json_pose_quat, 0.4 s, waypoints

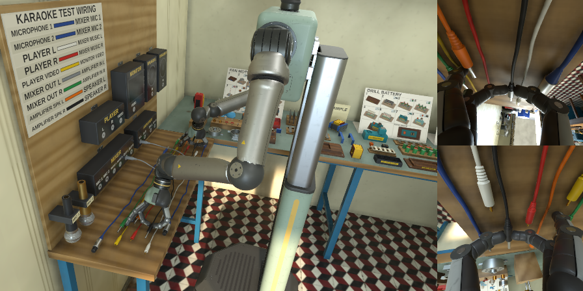R 418 -267 13, 14 -37 -92, 99 11 10, 6, tips 0 -15 129, 23 78 145, 0 9 131, -23 87 141. L 379 374 15, 8 45 -89, -99 -3 -10, 7, tips 0 15 130, 23 -78 144, 0 -10 131, -23 -77 145. Base. Camera 13 1140 821, 17 -86 -48, -97 -24 9
{"right": {"position": [0.418, -0.267, 0.013], "rotation": [0.179, 0.662, 0.722, -0.092], "gripper": 0.006, "thumb": [0.000, -0.015, 0.129], "index": [0.023, 0.078, 0.145], "middle": [0.000, 0.009, 0.131], "ring": [-0.023, 0.087, 0.141]}, "left": {"position": [0.379, 0.374, 0.015], "rotation": [0.195, -0.705, 0.669, 0.132], "gripper": 0.007, "thumb": [0.000, 0.015, 0.130], "index": [0.023, -0.078, 0.144], "middle": [0.000, -0.010, 0.131], "ring": [-0.023, -0.077, 0.145]}, "base": [0.000, 0.000, 0.000]}

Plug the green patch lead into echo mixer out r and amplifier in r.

{"right": {"position": [0.417, -0.268, 0.006], "rotation": [0.174, 0.662, 0.723, -0.095], "gripper": 0.000, "thumb": [0.000, 0.000, 0.119], "index": [0.023, 0.077, 0.145], "middle": [0.000, -0.015, 0.113], "ring": [-0.023, 0.084, 0.143]}, "left": {"position": [0.379, 0.373, 0.007], "rotation": [0.191, -0.703, 0.672, 0.135], "gripper": 0.000, "thumb": [0.000, -0.003, 0.118], "index": [0.023, -0.077, 0.145], "middle": [0.000, 0.015, 0.112]}}
